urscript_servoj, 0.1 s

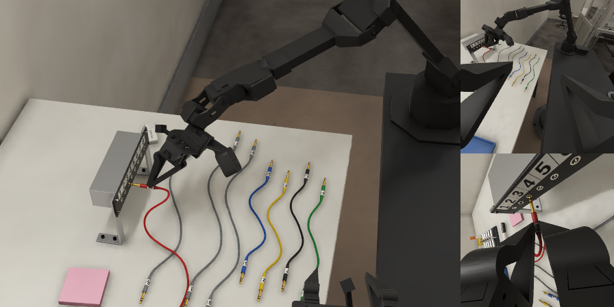R joints 35 38 65 8 31 -137, 601 -75 101, 55 47 -69, -5 -81 -59, 6. L joints 15 -40 136 73 64 83, 242 239 284, 17 -94 -31, -98 -13 -14, 66. Camera 247 871 1130, 15 -70 -70, -98 -17 -5
servoj([0.6089, 0.6599, 1.1418, 0.1402, 0.5361, -2.3841]) # right
rq_move(231) # right
servoj([0.2656, -0.6906, 2.3665, 1.2705, 1.1169, 1.4549]) # left
rq_move(0) # left

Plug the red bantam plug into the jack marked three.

servoj([0.6080, 0.6657, 1.1291, 0.1427, 0.5451, -2.3867]) # right
rq_move(255) # right
